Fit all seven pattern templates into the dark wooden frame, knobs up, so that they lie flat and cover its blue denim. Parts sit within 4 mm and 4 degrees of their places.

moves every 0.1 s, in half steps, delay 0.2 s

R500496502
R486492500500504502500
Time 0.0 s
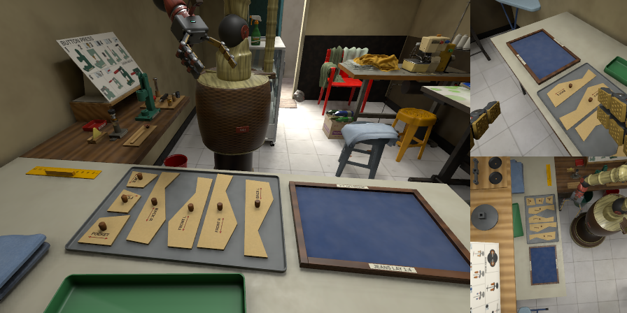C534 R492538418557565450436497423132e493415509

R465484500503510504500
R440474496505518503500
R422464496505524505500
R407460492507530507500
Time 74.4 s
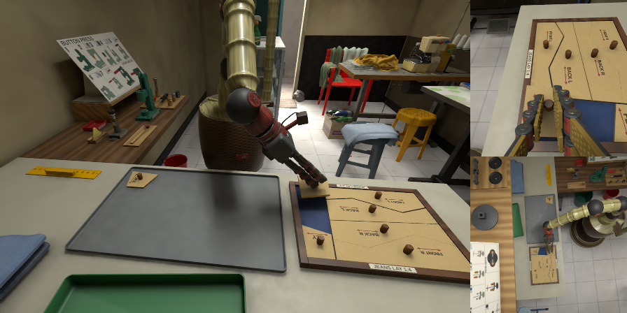C534 R557599370571571497495500400013e504486456

hold
hold
hold
hold
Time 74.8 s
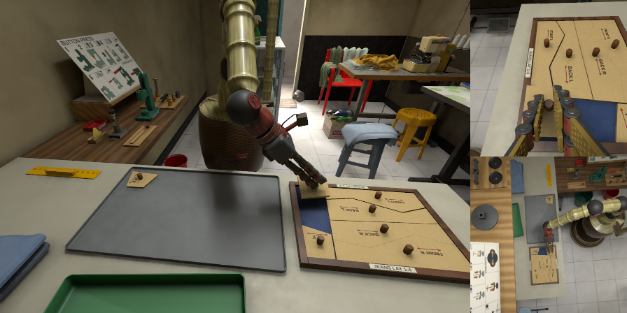C534 R557598370571571497495500400013e504486456

R496498501
hold
hold
hold
R498510502498498500500
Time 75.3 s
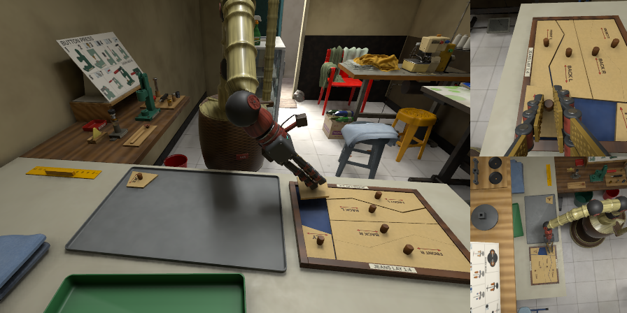C534 R557599370571571497495500400013e504486456

R500524502
R500524502
R500512500
R498506500
R498512502
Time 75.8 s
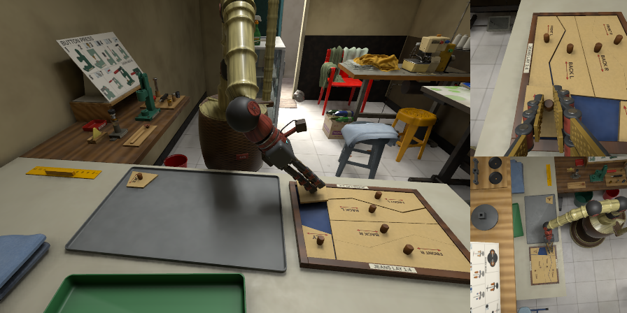C534 R557603370571571497496500400013e504488454

R498516502
R498516502
hold
R498500502
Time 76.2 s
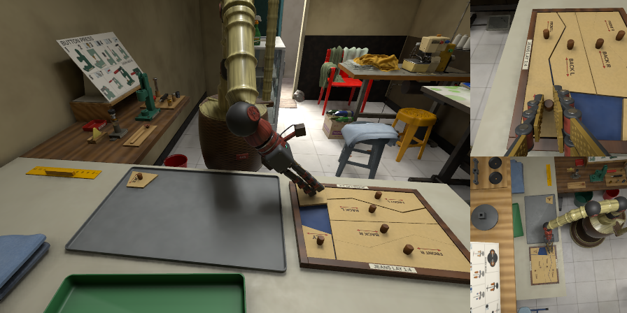C534 R557607370571571497496500400013e504490453

hold
hold
R499498504
R497500507
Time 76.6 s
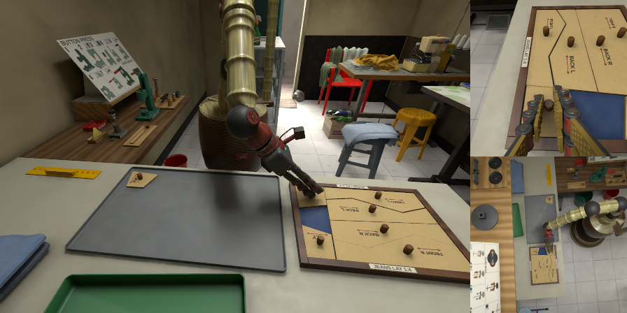C534 R557607370571571497496500400013e504490453

R495500507
R497498505500500500513
hold
hold
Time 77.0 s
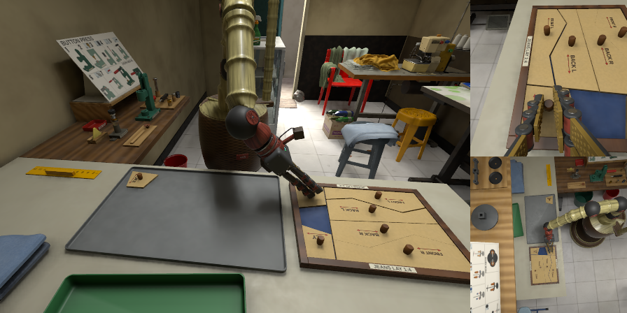C534 R557608371571571496496499400013e504490453

Re499500484
R498498502
hold
hold
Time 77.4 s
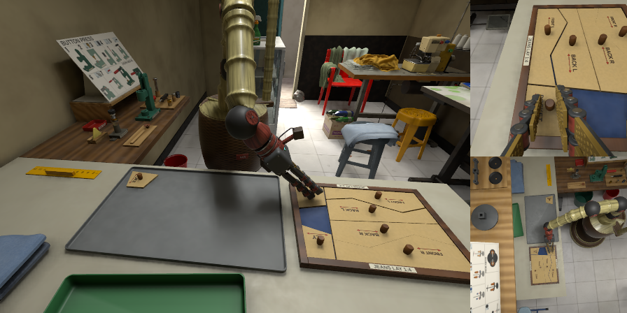C534 R557608371571571497496499400027e504489453

hold
R498474502
R494452503500502500509
R476432504500504500500
R455432510500508500500
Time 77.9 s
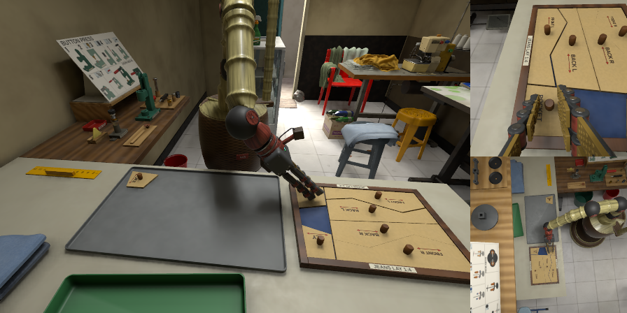C534 R557605371571571497496500400027e503487454

R425450511500512500500
R401476516500516500500
R387494518502518500500
R385498518500518500500
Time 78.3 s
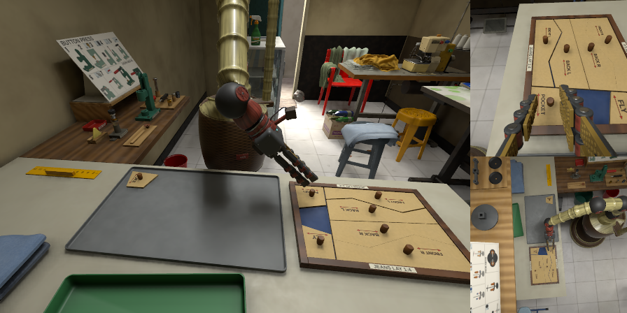C534 R546594373570571492489499401036e498480462

R387498518500518502500
R387500518500520502500
R387500518502520502500
R387500518502520502500
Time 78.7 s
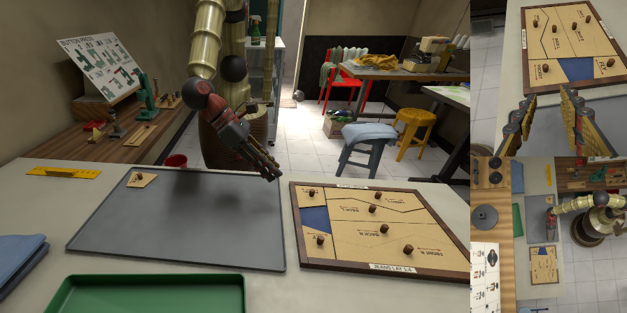C534 R523594376568571483476499403036e490477469

R387498518500518502500
R387498518500518502500
R387500518500520502500
R387500518500520502500
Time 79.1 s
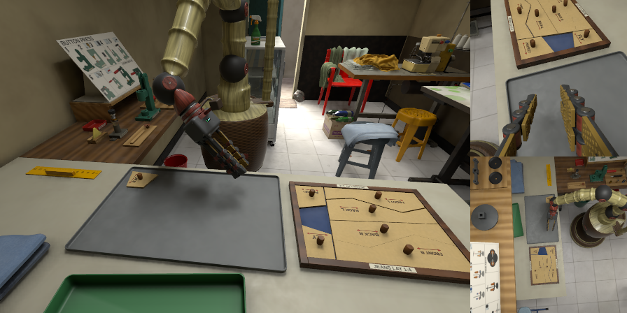C534 R498594380565571473461500408036e482476473

R387498518500520502500
R389498518502520502500
R389498518502520502500
R387498518500518502500
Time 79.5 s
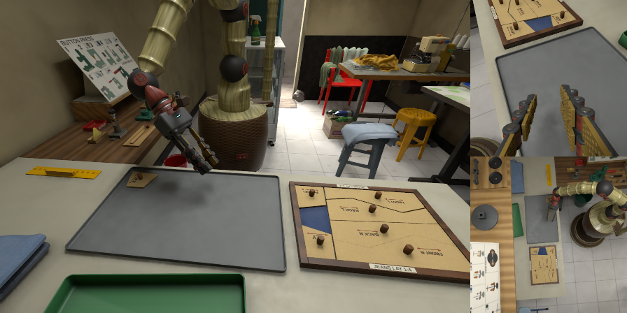C534 R478594383561571465450500413036e474476476

R387498518500518502500
R387498518500520502500
R389498518500520502500
R389498518500520502500
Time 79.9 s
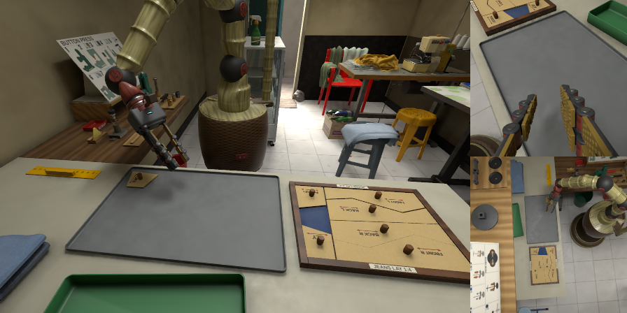C534 R455594387556572458439501421036e466477479

R391508517500520502500
R399522516500518502500
R429544513500512502500
R463558507500506502500
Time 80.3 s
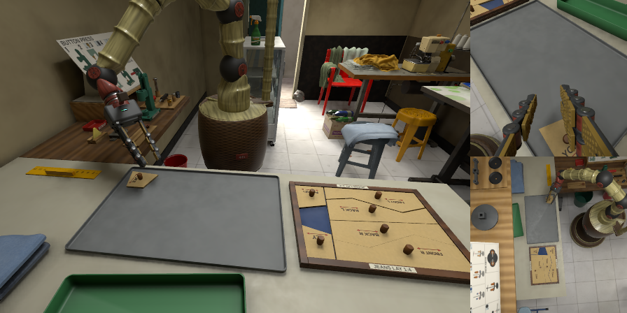C534 R430596391548572450428500431036e457480480

R489556504
R498540500500502502500
R502518502
hold
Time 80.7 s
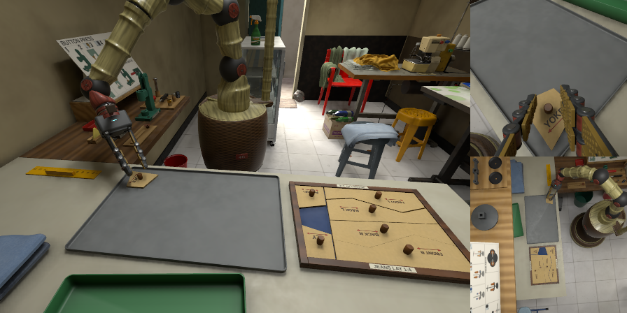C534 R425606392547572449426500432036e451486477

hold
hold
hold
hold
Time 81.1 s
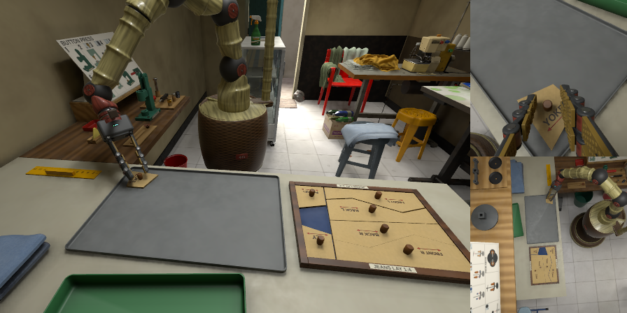C534 R425608392546572449426500433036e451486477

hold
R502496502
hold
hold
R503496504
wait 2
R502500502
R505502503500500500464
R505502503
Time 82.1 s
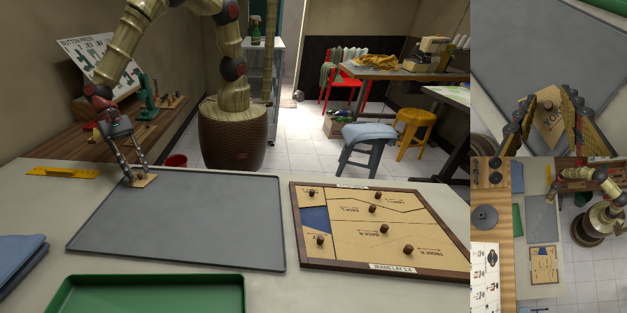C534 R425608392546572449426500433036e451486477

hold
hold
hold
hold
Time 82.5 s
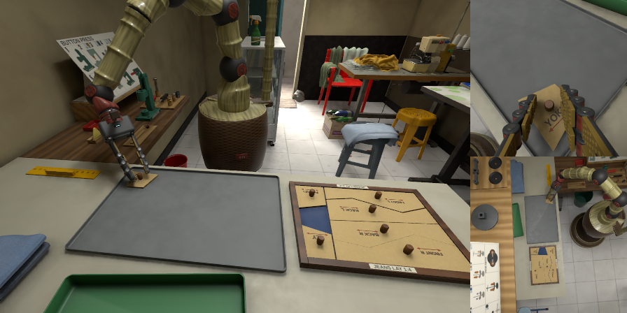C534 R426609392546572449426500433032e451486477

hold
hold
hold
hold
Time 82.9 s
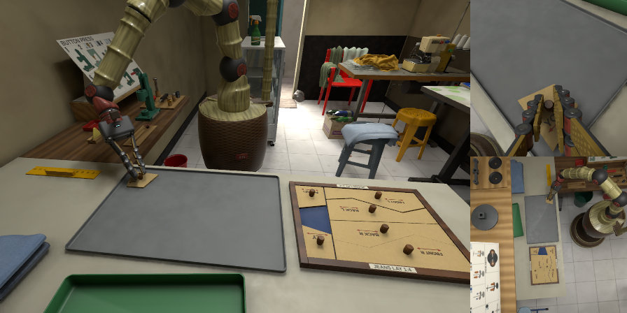C534 R426609392546572449426500433014e451486477

R502492502
R502476502
R502456502
R510432500500504500500
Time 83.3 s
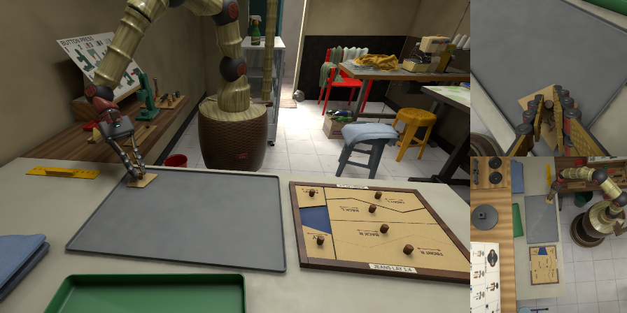C534 R426609392546572449426500433013e452485477

R524420496500508500500
R556430486500518500500
R587452474500528500500
R606476469500534498500
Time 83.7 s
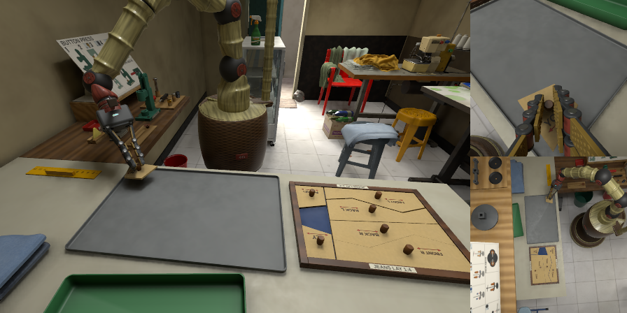C534 R430594390543573446422500438013e461477482

R608488469500536498500
R606496469498536498500
R608498469498538500500
R608496469500538500500
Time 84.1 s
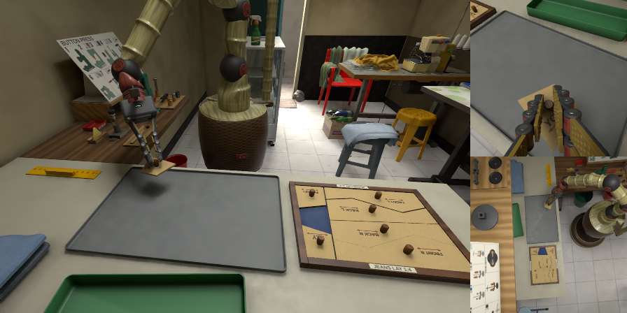C534 R452592383528573437409500459013e478470489

R610496470500538500500
R608496469498536498500
R608496469498536498500
R608496469500536498500
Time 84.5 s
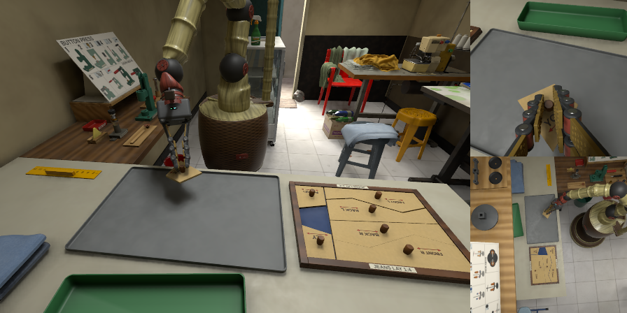C534 R474592376510572432401500485013e492469495

R610496468500536500500
R609498471500536500500
R609496471498536500500
R607496471498536498500e540530464
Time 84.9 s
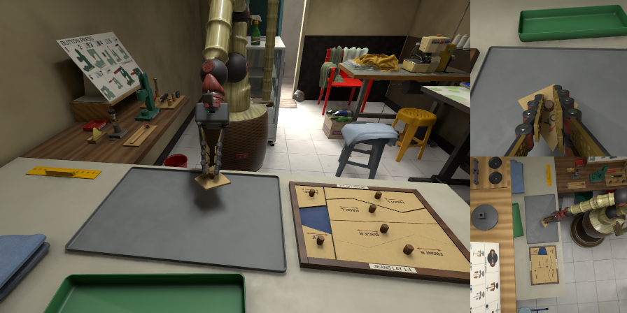C534 R495592369492573432401499511013e500475498

R606496469500536498500
R606496467500536498500
R606500469500536498500
R607496471498536500500
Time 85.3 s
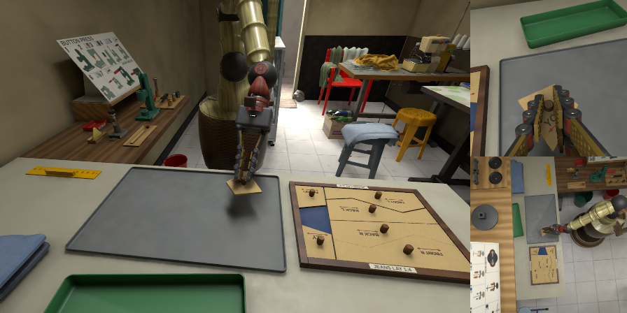C534 R514591364477572435406499533013e510480488

R607494471498536500500
R606496469500536498500
R602500470500534498500
R591510474500530498500
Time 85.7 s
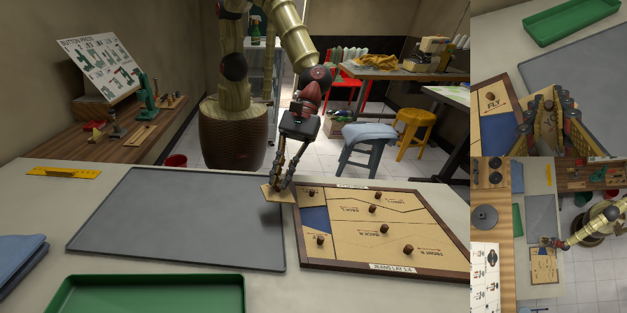C534 R537591357460572443417499556013e525486473

R575518478498526500500
R549528487498518500500
R523530494
R504520499500502498500
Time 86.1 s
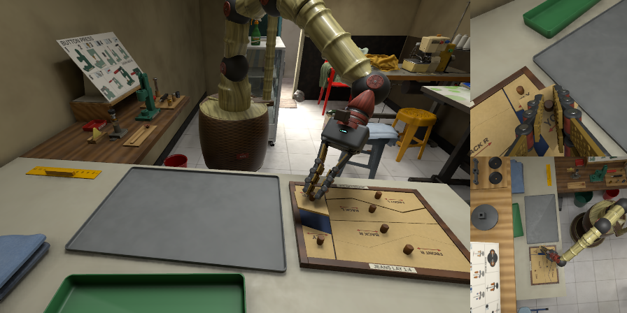C534 R555594352449572453431499573013e539496461

hold
hold
hold
hold
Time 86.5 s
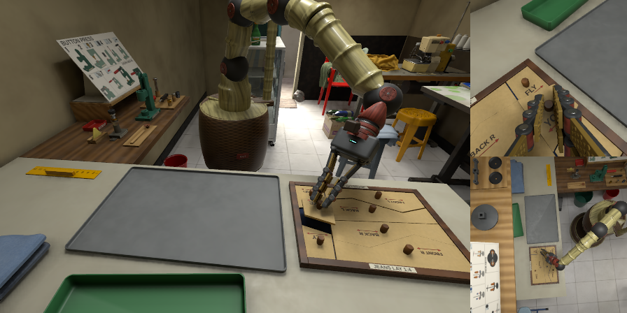C534 R556598351448572454433499574013e540498460

hold
hold
R494496501
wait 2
R498496502500502500500
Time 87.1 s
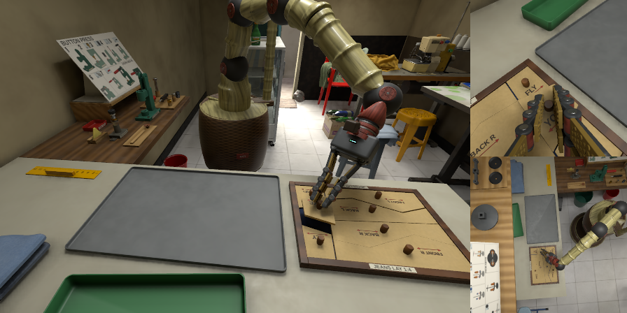C534 R556599351448572454433499574013e540498460

hold
hold
R496512501
R496524501
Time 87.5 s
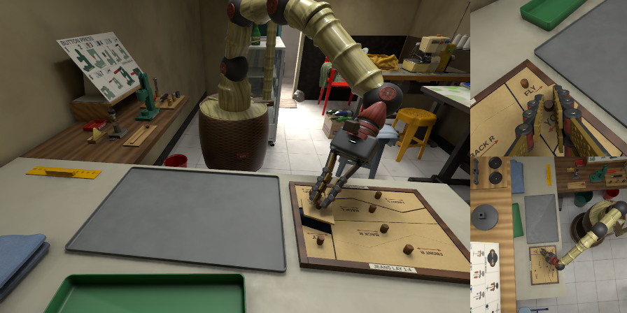C534 R556599351448572454434499575013e540498460

R496524503
R500508502
R498504502
R498510502
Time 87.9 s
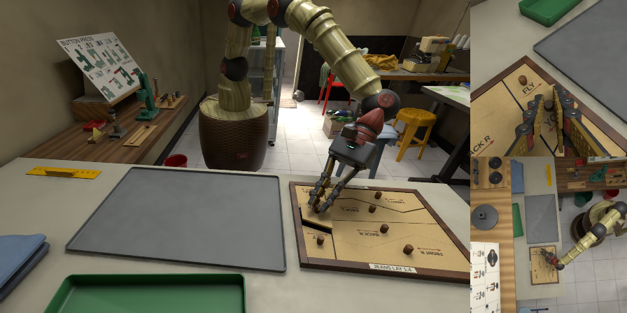C534 R556603351448572454434499575013e541500459

R496518501
R498516500
hold
R498500502
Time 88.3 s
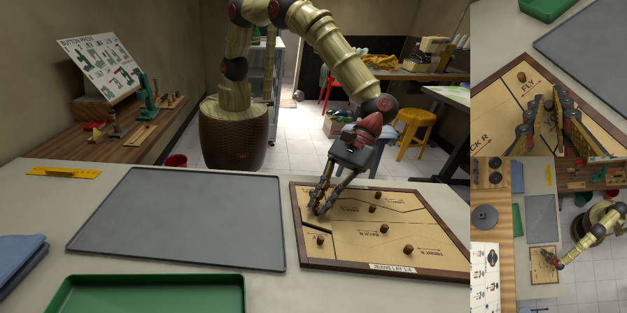C534 R556606351448572455434499575013e541502458

Re500514500
hold
hold
hold
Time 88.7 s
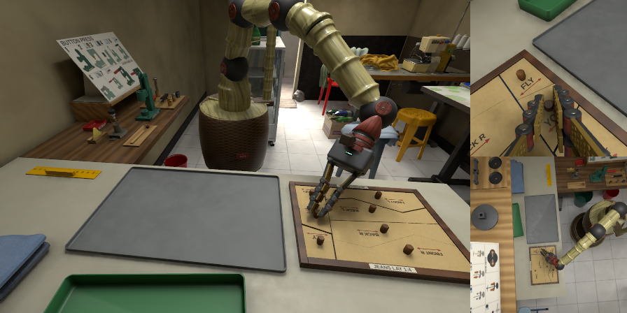C534 R556607351448572454433499575013e541503458

R498500502
R498502502500498500514
hold
hold
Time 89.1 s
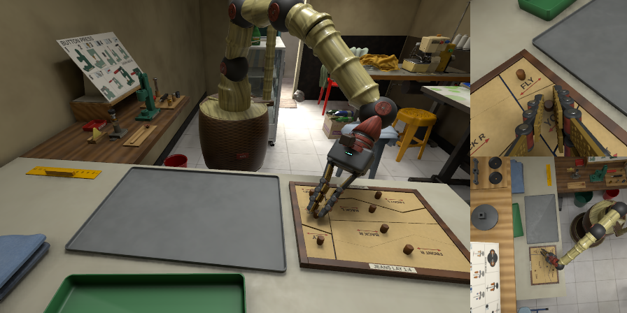C534 R556607351448572454433499574013e541503458

hold
hold
hold
hold
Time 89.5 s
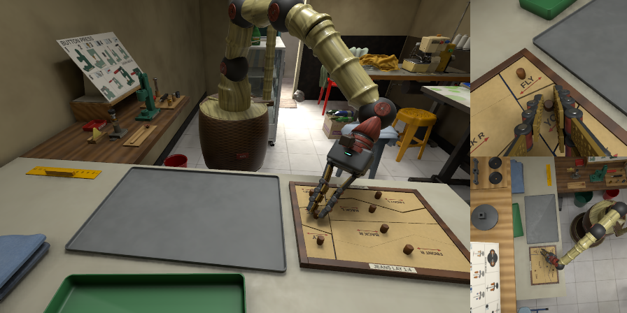C534 R556608351448572454433499574021e541503458

hold
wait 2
R496474501
R496448501500500500508
R498416502
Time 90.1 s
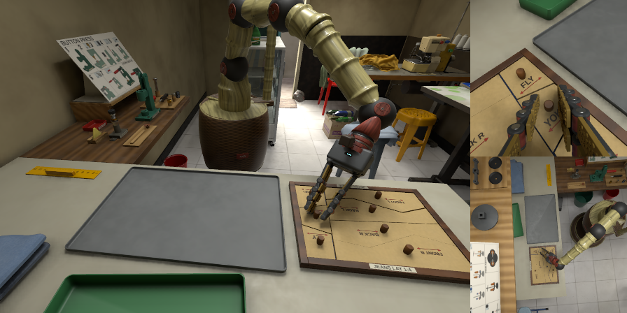C534 R556607351448572454433499574027e541502458

R499402504500500500540
R503390504500502500540e491464518
R505386507500502498540e491466520
R510384512500500498540
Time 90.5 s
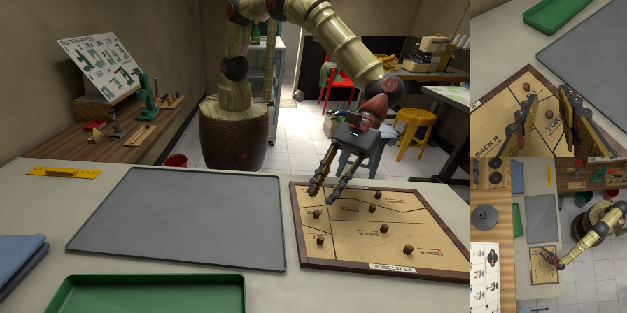C534 R556588351448572454433499574038e538494463

R516386520500500500540
R533416535500500500540
R547450547500500500540
R547478547500500500540
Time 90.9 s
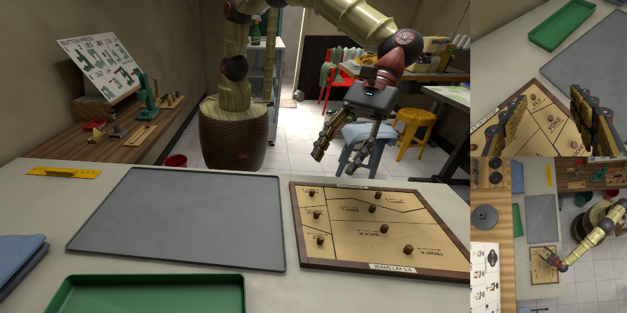C534 R562567356449572453433500574078e537485469

R537490536500502502540
R520496521500502500540
R506498509500500500532
hold
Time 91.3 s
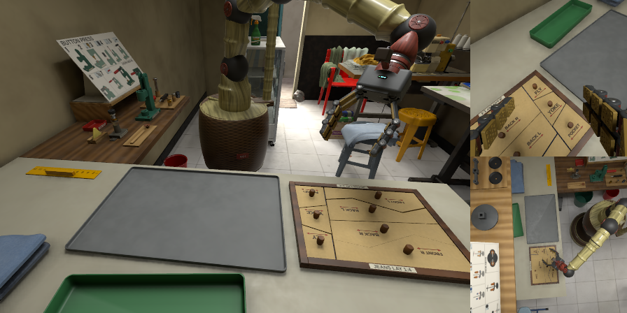C534 R569565362448572454433500574109e540484472

hold
hold
R498498500
hold
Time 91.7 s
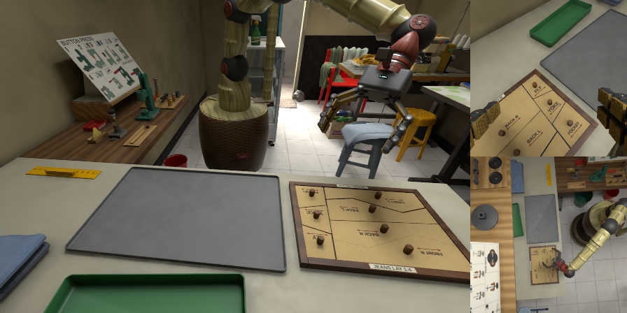C534 R569565363449572453433500574132e539484472

hold
hold
hold
hold
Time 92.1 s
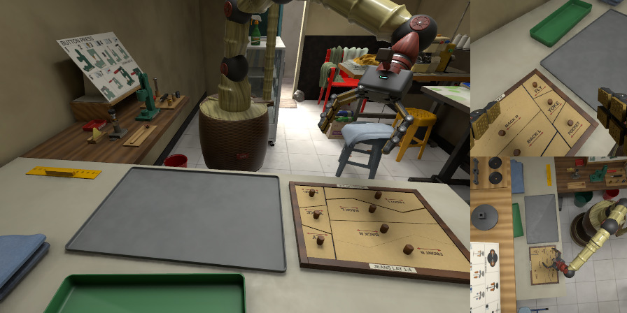C534 R569565362449572453433500574132e539484472

hold
hold
hold
hold
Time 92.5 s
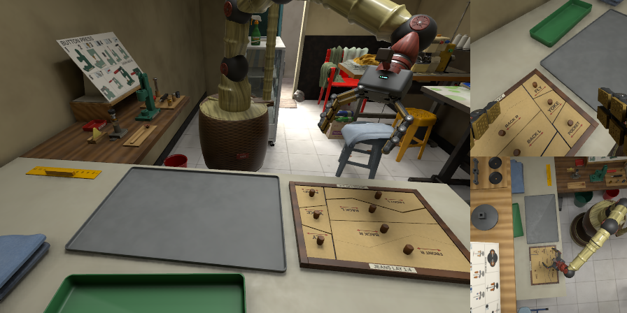C534 R569565362449572453433500574132e539484472

hold
hold
hold
hold
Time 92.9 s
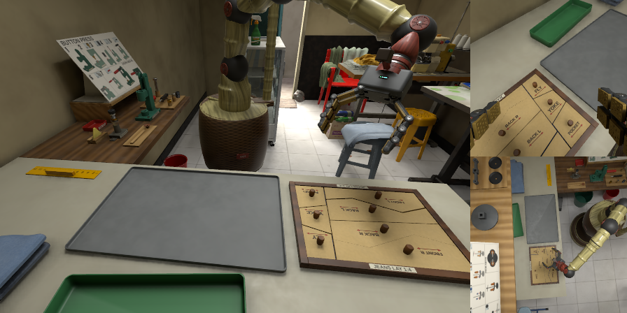C534 R569565362449572453433500574132e539484472

done
